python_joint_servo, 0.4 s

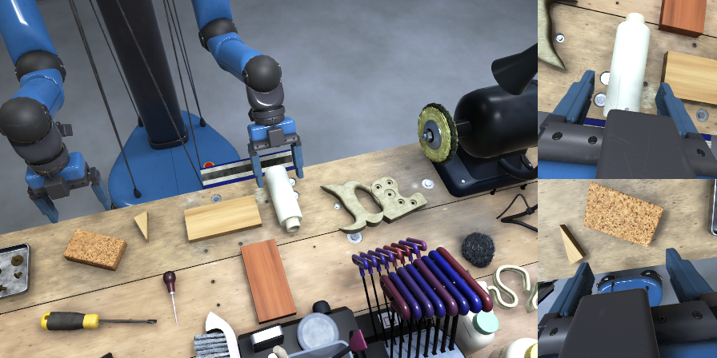R joints -8 34 89 0 -111 8, 641 -132 93, 21 3 -98, 1 -100 -3, 94. L joints 9 16 103 5 -79 -7, 650 282 60, 64 0 -77, 1 -100 0, 80. Torso joints 706. Camera 1134 128 837, -52 14 -84, 26 97 0
right.servo_j([-0.147, 0.591, 1.556, 0.001, -1.931, 0.145])
right.gripper.move(0.094)
left.servo_j([0.151, 0.281, 1.790, 0.094, -1.385, -0.130])
left.gripper.move(0.080)
torso.move(0.706)

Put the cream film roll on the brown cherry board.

right.servo_j([-0.147, 0.590, 1.557, 0.001, -1.932, 0.145])
left.servo_j([0.144, 0.324, 1.616, 0.092, -1.252, -0.135])
